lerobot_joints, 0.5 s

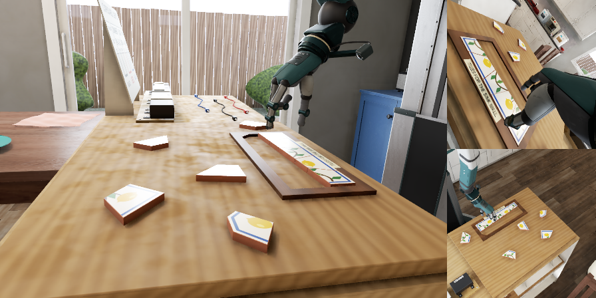R joints -13 72 125 -55 -6, 434 99 73, 5 -5 -100, 95 31 3, 48, tips 15 4 124, 15 90 126, 7 43 74. Torso joints 936. Camera 726 674 203, -26 -92 -29, -96 26 3
{"j1.pos": -13.0, "j2.pos": 72.0, "j3.pos": 124.6, "j4.pos": -55.3, "j5.pos": -6.0, "grip.pos": 50, "thumb_x.pos": 15.2, "thumb_y.pos": 3.5, "thumb_z.pos": 124.5, "index_x.pos": 15.5, "index_y.pos": 89.8, "index_z.pos": 125.5, "middle_x.pos": 6.5, "middle_y.pos": 43.2, "middle_z.pos": 73.9, "t1.pos": 935.6}

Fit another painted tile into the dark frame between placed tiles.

{"j1.pos": 1.0, "j2.pos": 82.2, "j3.pos": 125.9, "j4.pos": -81.3, "j5.pos": -46.3, "grip.pos": 50, "thumb_x.pos": 15.3, "thumb_y.pos": 3.2, "thumb_z.pos": 124.4, "index_x.pos": 15.4, "index_y.pos": 90.0, "index_z.pos": 125.5, "middle_x.pos": 6.6, "middle_y.pos": 43.2, "middle_z.pos": 73.6, "t1.pos": 935.6}
